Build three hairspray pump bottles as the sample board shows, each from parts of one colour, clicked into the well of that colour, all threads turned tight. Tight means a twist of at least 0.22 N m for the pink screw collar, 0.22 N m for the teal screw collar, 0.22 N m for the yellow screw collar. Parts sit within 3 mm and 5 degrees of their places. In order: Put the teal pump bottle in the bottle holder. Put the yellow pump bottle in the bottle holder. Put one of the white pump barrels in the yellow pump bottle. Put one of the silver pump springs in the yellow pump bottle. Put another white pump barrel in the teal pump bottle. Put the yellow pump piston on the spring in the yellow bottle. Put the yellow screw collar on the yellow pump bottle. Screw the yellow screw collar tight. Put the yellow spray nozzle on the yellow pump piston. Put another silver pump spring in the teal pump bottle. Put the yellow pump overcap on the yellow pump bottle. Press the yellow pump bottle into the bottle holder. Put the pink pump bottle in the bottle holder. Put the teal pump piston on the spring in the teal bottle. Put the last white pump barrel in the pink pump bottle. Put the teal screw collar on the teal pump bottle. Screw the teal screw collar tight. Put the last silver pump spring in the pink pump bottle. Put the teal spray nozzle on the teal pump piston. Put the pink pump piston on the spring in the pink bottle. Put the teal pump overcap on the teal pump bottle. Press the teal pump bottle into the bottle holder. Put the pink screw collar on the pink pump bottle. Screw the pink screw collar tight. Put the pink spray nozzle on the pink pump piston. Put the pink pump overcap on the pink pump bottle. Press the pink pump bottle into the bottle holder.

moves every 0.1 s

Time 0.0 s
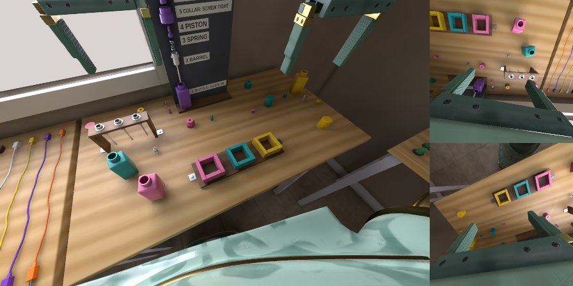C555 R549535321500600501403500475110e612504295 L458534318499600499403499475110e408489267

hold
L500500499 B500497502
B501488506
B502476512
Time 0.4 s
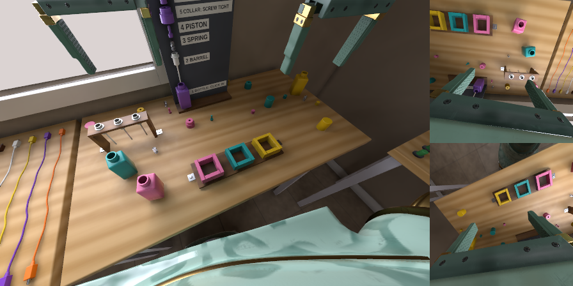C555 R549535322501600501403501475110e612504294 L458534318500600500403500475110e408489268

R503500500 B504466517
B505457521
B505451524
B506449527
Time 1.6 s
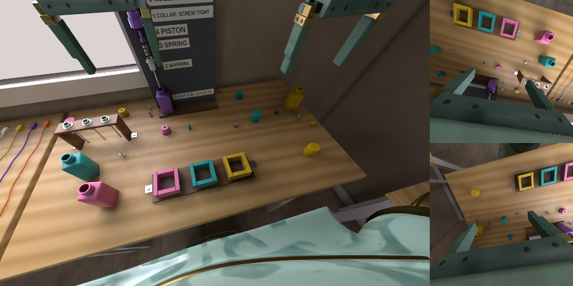C555 R549535321500600501403500475110e612504295 L458534318499600499403499475110e408489267

hold
hold
hold
hold
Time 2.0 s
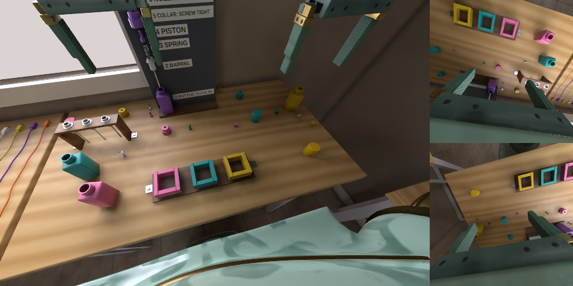C555 R548535321500600501403500475110e612504295 L458534318499600499403499475110e408489267

hold
R506506509500518500462 L490506496500514500462
R513514518500537500500 L480514492500529500500
R516518523500547500500 L471520489500540499500
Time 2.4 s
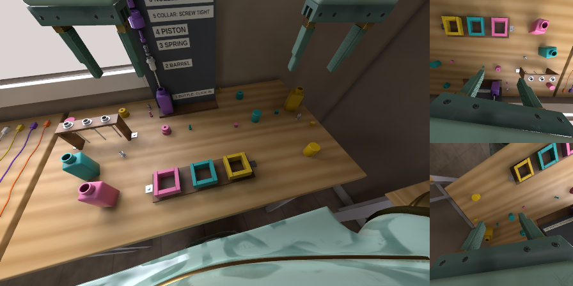C555 R552539327500600500401500510072e613506295 L453538316500600499400500504072e402493267

R517519526500552500500 L467523487500546500500
R518519526500553500500 L465524486501549500500
R518519526500553500500 L466523487500549500500
R518519527500554500500e502508501 L465524487500549501500e472541488
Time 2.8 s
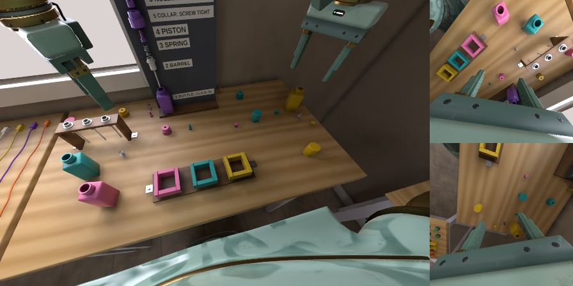C555 R560548339500600500439500579072e615513296 L438548310500600500429500571072e387509263

R518519527500554499500e501513503 L465524487500549501500e475541485
R518519526500553499500 L465524486500549501500e477535481
R519520526500553500500 L465523486500549501500e480528478
R519519527501554500500 L465523486500550501500e481523474
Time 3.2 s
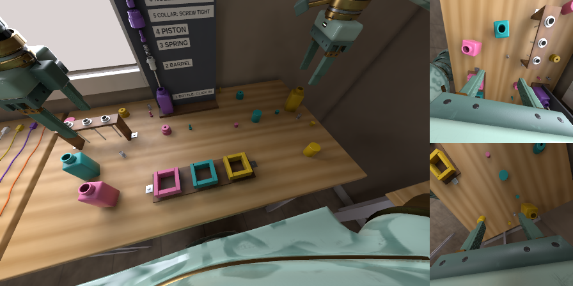C555 R568557350500600499516501599072e615519298 L422559304500600500496500600072e377525255

R518518527501554499500 L465522486500550501500e482520471
R518518527500553499500 L464521486500549501500e484521470
R519517528500553500500 L464520486500549501500e487524471
R519516528501553500500 L467521487500547501500e490525473
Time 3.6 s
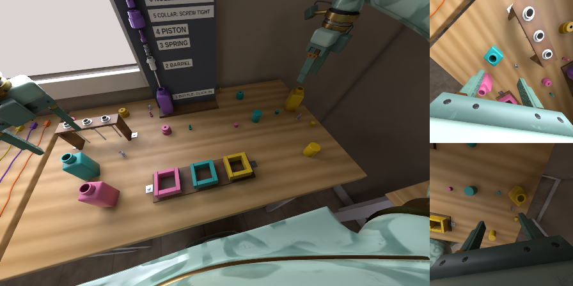C555 R577565362500600499583501556072e613524301 L407568298500600501565499576072e370535242

R519516528501553499500 L473522488500542501500e494525478
R518517528500553499500 L483523492499529500500
R516519526500550500500 L493522497499515500500
R510522516501536500500 L499513500500506501500
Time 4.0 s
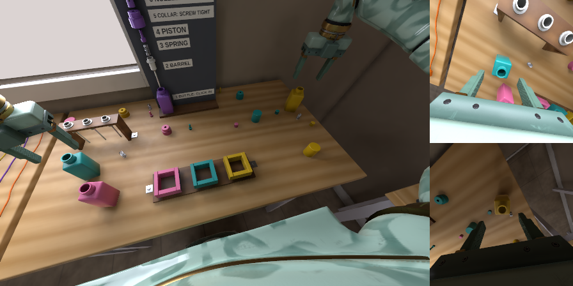C555 R584573374500600499599500484072e609528306 L401578296500600500588500547072e368545235

R504523506501521499500 L501504500
R501514501501509499500
hold
hold
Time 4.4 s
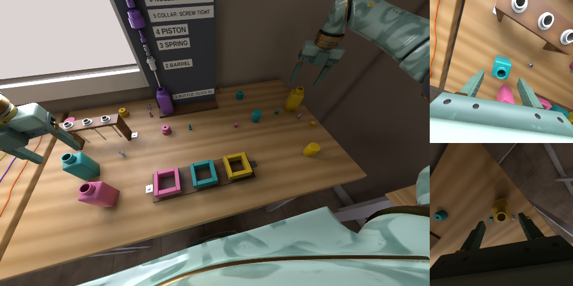C555 R585579374500600500596500471072e608532306 L401578296500600500588500547072e368545235

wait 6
R500499499
hold
hold
L500505499500502499500
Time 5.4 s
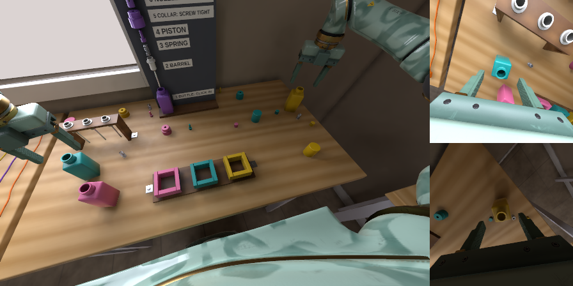C555 R585578374500600500596500472072e608532306 L401579296500600500589500546072e368545235

L499510499500504499500
L499513500500503500500
L500515500
L501519499
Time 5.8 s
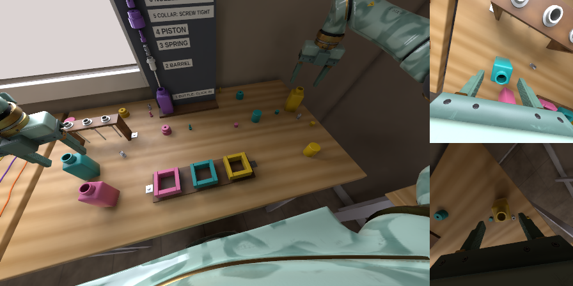C555 R585578374500600500596500472072e608532306 L401585296500600500590500543072e369549234

L500523499
L500522499
L500519500
L500514500
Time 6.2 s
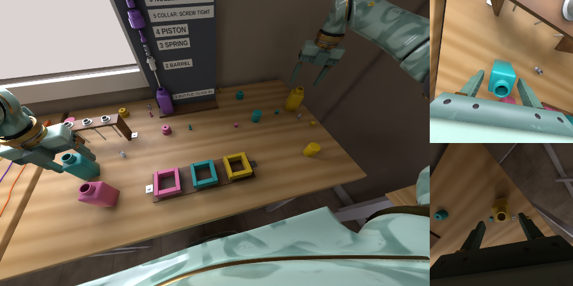C555 R585578374500600500596500472072e608532306 L401594296500600500590500543072e369554232

L500510499
L500506499
L500503499500500500460
L500501500500500500460
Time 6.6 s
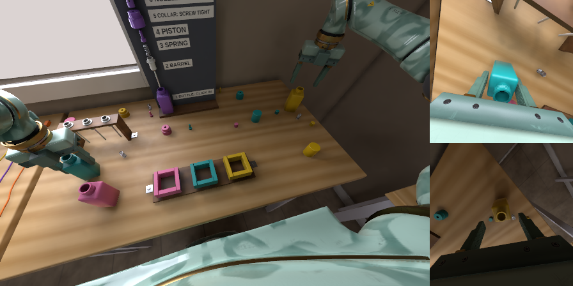C555 R585578374500600500596500472072e608532306 L401597296500600500590500543045e370556232

L500501500500500500460
L500501500500500500490
L500501500500500500490
L500501500501500500490
L501499500
L503489500
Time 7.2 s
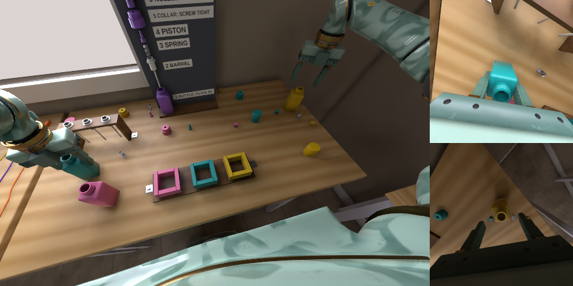C555 R585578374500600500596500472072e608532306 L401597296500600500590500543045e370556232

L507478499
L523476498500502500500
L540480499499503500500
L551482500499503500500
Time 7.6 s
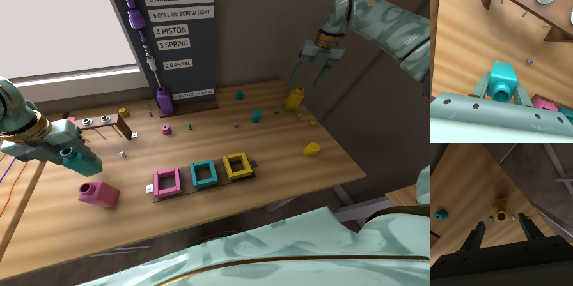C555 R585578374500600500596500472072e608532306 L410588296500600500591500541045e370551238

L558483499500503499500
L561487498500504499500
L562491497500504499500e524495544
L563494498500504499500e529497545
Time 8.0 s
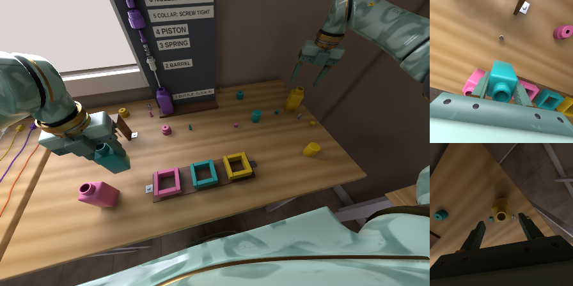C555 R585578374500600500596500472072e608532306 L436582295500600500593500537045e378547256

L563496498500504499500e535496545
L563498498500504499500e540496543
L564499498500503499500e545496541
L563499498500503499500e548497537
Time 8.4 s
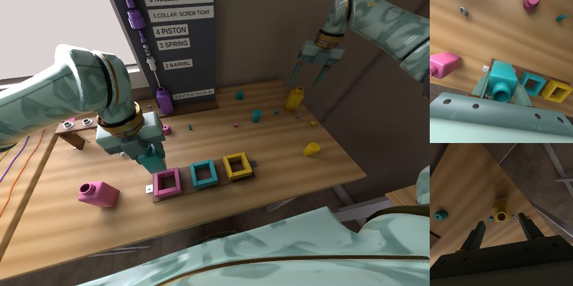C555 R585578374500600500596500472072e608532306 L463582294499600500595501531045e396545275

L562499498500504499500e552498533
L559499498500504499500
L553500498500503498500
L537503498
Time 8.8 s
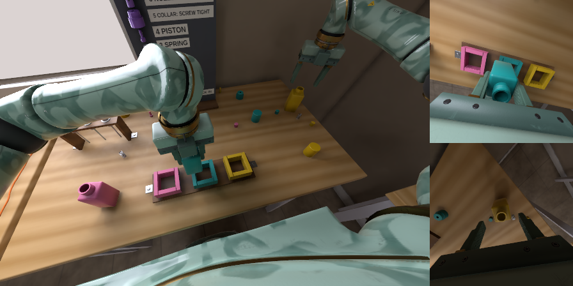C555 R584578374500600500596500472072e608532306 L487581294499600500596501526045e417543287

L520507499500501499500
L508505500
hold
hold
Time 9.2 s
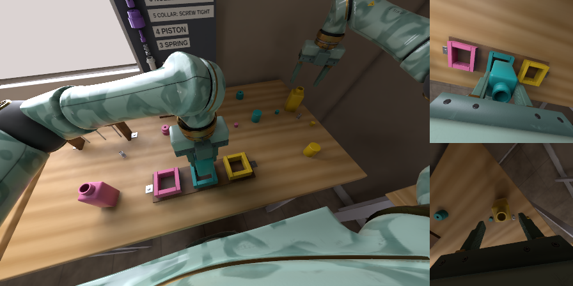C555 R585578374500600500596500472072e608532306 L493583293500600500597500526045e422544289

hold
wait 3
L498502498500501500500
L496505497
L496506497500501500500
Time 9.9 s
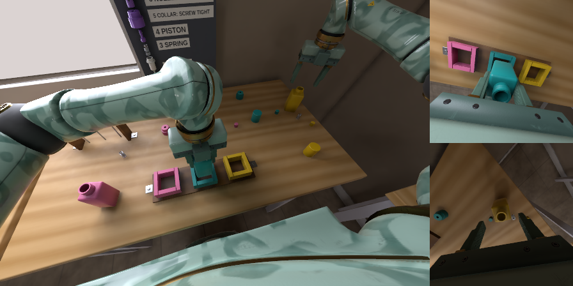C555 R585578374500600500596500472072e608532306 L492585293500600500597500524045e421545288

L498506498500501500500
L499506499
L500507500
L500512500e501515497
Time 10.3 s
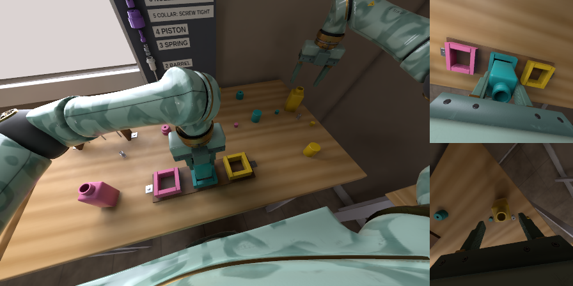C555 R585578374500600500596500472072e608532306 L491588293500600500597500524045e421548288

L500516499
L500514499
L500510499
L500509499
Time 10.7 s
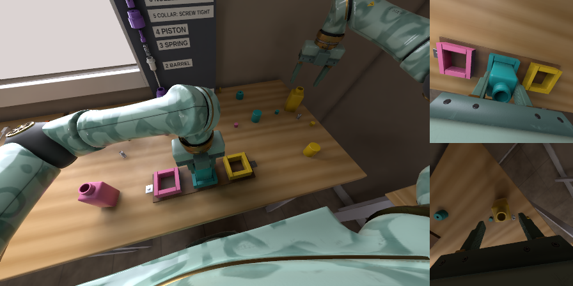C555 R585578374500600500596500472072e608532306 L491594293500600500597500524045e421554286

L500509499
L500509500
L499511500
L499512500
